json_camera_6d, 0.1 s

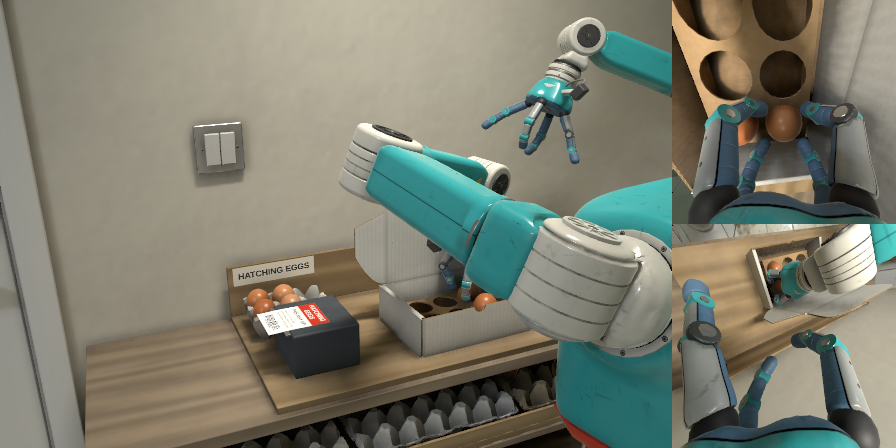R 357 -146 1120, -43 90 9, -74 -41 53, 126, tips 0 -90 114, 20 0 123, 0 92 112, -20 0 123. L 248 119 1110, -1 91 41, -92 -17 35, 51, tips 0 32 123, 32 0 123, 0 -32 123, -32 0 122. Camera 1387, -3 -95 -31
{"right": {"position": [0.357, -0.146, 1.120], "rotation": [-0.513, -0.160, -0.844, -0.742, -0.413, 0.529], "gripper": 0.126, "thumb": [0.000, -0.090, 0.114], "index": [0.020, 0.000, 0.123], "middle": [0.000, 0.092, 0.112], "ring": [-0.020, 0.000, 0.123]}, "left": {"position": [0.248, 0.119, 1.110], "rotation": [-0.386, 0.375, -0.843, -0.922, -0.168, 0.348], "gripper": 0.051, "thumb": [0.000, 0.032, 0.123], "index": [0.032, 0.000, 0.123], "middle": [0.000, -0.032, 0.123], "ring": [-0.032, 0.000, 0.122]}}

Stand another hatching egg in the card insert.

{"right": {"position": [0.357, -0.146, 1.120], "rotation": [-0.512, -0.160, -0.844, -0.742, -0.413, 0.529], "gripper": 0.126, "thumb": [0.000, -0.091, 0.114], "index": [0.020, 0.000, 0.123], "middle": [0.000, 0.092, 0.112], "ring": [-0.020, 0.000, 0.123]}, "left": {"position": [0.248, 0.111, 1.106], "rotation": [-0.386, 0.375, -0.843, -0.922, -0.168, 0.348], "gripper": 0.052, "thumb": [0.000, 0.033, 0.123], "index": [0.032, 0.000, 0.123], "middle": [0.000, -0.033, 0.123], "ring": [-0.031, 0.000, 0.122]}}
